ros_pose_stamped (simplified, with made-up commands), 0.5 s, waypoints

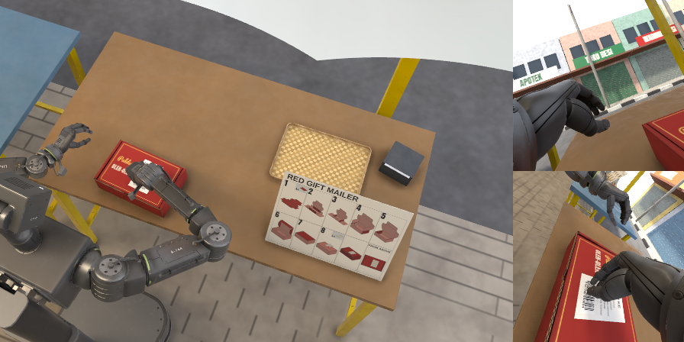R 440 -11 907, 1 3 -100, 37 93 3, 5, tips 15 30 106, 18 47 106, 3 47 105, -11 47 102, -23 49 92. L 501 215 948, 72 -37 -59, -67 -11 -74, 16, tips 13 -25 104, 18 -54 106, 3 -53 105, -10 -54 102, -24 -55 91. Base. Camera -116 -658 2533, 43 16 -89, 43 -90 4
right_pose: {position: {x: 0.4395, y: -0.0113, z: 0.9070}, orientation: {x: 0.187, y: 0.982, z: 0.016, w: 0.003}}
right_gripper: {position: 0.0046}
right_thumb: {thumb_x: 0.0152, thumb_y: 0.0295, thumb_z: 0.1056}
right_index: {index_x: 0.0179, index_y: 0.0467, index_z: 0.1055}
right_middle: {middle_x: 0.0032, middle_y: 0.0467, middle_z: 0.1052}
right_ring: {ring_x: -0.0106, ring_y: 0.0473, ring_z: 0.1022}
right_little: {little_x: -0.0230, little_y: 0.0486, little_z: 0.0915}
left_pose: {position: {x: 0.5010, y: 0.2146, z: 0.9485}, orientation: {x: -0.612, y: 0.650, z: -0.425, w: 0.150}}
left_gripper: {position: 0.0162}
left_thumb: {thumb_x: 0.0125, thumb_y: -0.0246, thumb_z: 0.1042}
left_index: {index_x: 0.0177, index_y: -0.0537, index_z: 0.1055}
left_middle: {middle_x: 0.0032, middle_y: -0.0533, middle_z: 0.1049}
left_ring: {ring_x: -0.0100, ring_y: -0.0541, ring_z: 0.1019}
left_little: {little_x: -0.0235, little_y: -0.0551, little_z: 0.0913}
base: {forward: 0.0000, left: 0.0000, turn_left: 0.000}

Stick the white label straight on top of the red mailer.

right_pose: {position: {x: 0.4867, y: -0.1118, z: 0.9697}, orientation: {x: 0.187, y: 0.982, z: 0.016, w: 0.003}}
right_gripper: {position: 0.0022}
right_thumb: {thumb_x: 0.0132, thumb_y: 0.0315, thumb_z: 0.1046}
right_index: {index_x: 0.0179, index_y: 0.0469, index_z: 0.1056}
right_middle: {middle_x: 0.0030, middle_y: 0.0471, middle_z: 0.1051}
right_ring: {ring_x: -0.0106, ring_y: 0.0479, ring_z: 0.1022}
right_little: {little_x: -0.0230, little_y: 0.0493, little_z: 0.0916}
left_pose: {position: {x: 0.5004, y: 0.2142, z: 0.9489}, orientation: {x: -0.612, y: 0.650, z: -0.425, w: 0.151}}
left_gripper: {position: 0.0167}
left_thumb: {thumb_x: 0.0132, thumb_y: -0.0249, thumb_z: 0.1043}
left_middle: {middle_x: 0.0033, middle_y: -0.0533, middle_z: 0.1046}
left_ring: {ring_x: -0.0100, ring_y: -0.0533, ring_z: 0.1019}
left_little: {little_x: -0.0244, little_y: -0.0551, little_z: 0.0913}
base: {forward: -0.0001, left: 0.0000, turn_left: 0.000}
